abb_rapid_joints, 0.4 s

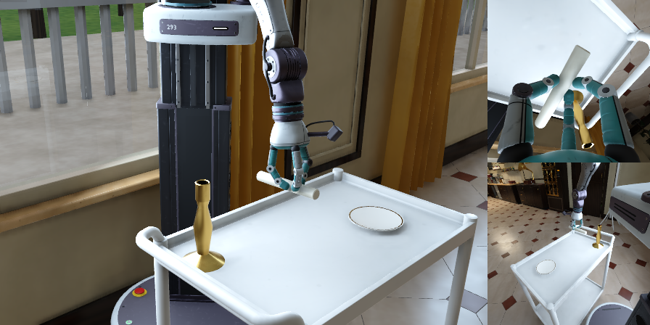R joints -31 83 66 19 76, 478 256 886, 18 11 -98, 70 -71 5, 18, tips 0 -21 122, 11 6 121, -11 6 121. Torso joints 830. Camera 1453 179 1302, -93 -2 -36, -3 100 2
MoveAbsJ [-31.4,82.8,66.4,18.7,76.2], vmax, fine, tool0;
g_MoveTo 18.1;
Set_thumb [0.0,-21.3,122.3];
Set_index [11.2,6.5,120.9];
Set_middle [-11.2,6.5,120.5];
Set_torso [829.8];

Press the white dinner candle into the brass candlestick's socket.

MoveAbsJ [-30.7,80.0,73.0,12.2,64.7], vmax, fine, tool0;
g_MoveTo 3.0;
Set_thumb [0.0,-5.7,115.1];
Set_index [10.2,-3.5,118.0];
Set_middle [-10.2,-2.5,117.5];
